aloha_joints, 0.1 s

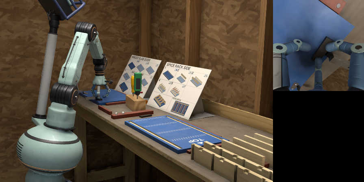R joints -49 18 103 -10 52 -125, 302 351 30, 0 1 -100, -100 1 0, 36, tips 0 -26 133, 22 13 132, -22 13 132. Torso joints 162. Base. Camera -607 -1877 548, 46 87 -19, 88 -47 0
[-0.848, 0.314, 1.805, -0.178, 0.899, -2.182, 0.25, 0.000, -0.026, 0.133, 0.022, 0.013, 0.132, -0.022, 0.013, 0.132, 0.162, 0.000, 0.000, 0.000]

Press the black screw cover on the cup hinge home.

[-0.843, 0.335, 1.817, -0.184, 0.865, -2.179, 0.26, 0.000, -0.027, 0.133, 0.023, 0.013, 0.133, -0.023, 0.013, 0.133, 0.162, 0.000, 0.000, 0.000]
